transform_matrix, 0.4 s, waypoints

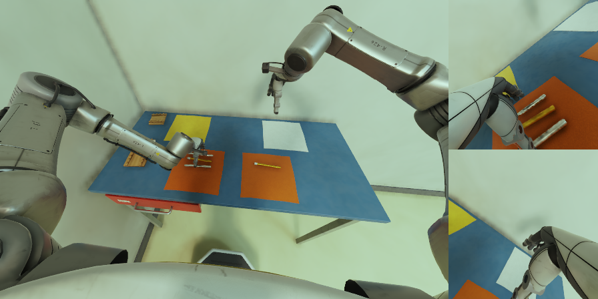R 670 -126 465, 0 0 -100, 100 0 0, 104, tips 9 -10 133, 25 112 135, 6 113 135, -11 113 131. L 588 185 178, -1 0 -100, -100 3 1, 103, tips 9 8 134, 25 -110 135, 7 -110 135, -12 -111 132. Base. Head 6 50. Camera 134 8 794, 63 7 -77, 11 -99 0
right matrix: 0.000 1.000 -0.002 0.670 1.000 0.000 0.000 -0.126 0.000 -0.002 -1.000 0.465; gripper: 0.104; thumb: 0.009 -0.010 0.133; index: 0.025 0.112 0.135; middle: 0.006 0.113 0.135; ring: -0.011 0.113 0.131
left matrix: -0.030 -1.000 -0.006 0.588 -1.000 0.030 -0.004 0.185 0.004 0.006 -1.000 0.178; gripper: 0.103; thumb: 0.009 0.008 0.134; index: 0.025 -0.110 0.135; middle: 0.007 -0.110 0.135; ring: -0.012 -0.111 0.132
base: 0.000 0.000 0.000
head: 0.106 0.874

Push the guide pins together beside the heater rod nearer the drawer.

right matrix: 0.000 1.000 -0.001 0.669 1.000 0.000 -0.001 -0.126 -0.001 -0.001 -1.000 0.465
left matrix: -0.023 -1.000 -0.007 0.587 -1.000 0.023 -0.004 0.185 0.004 0.007 -1.000 0.175; gripper: 0.102; middle: 0.007 -0.111 0.135
head: 0.107 0.874
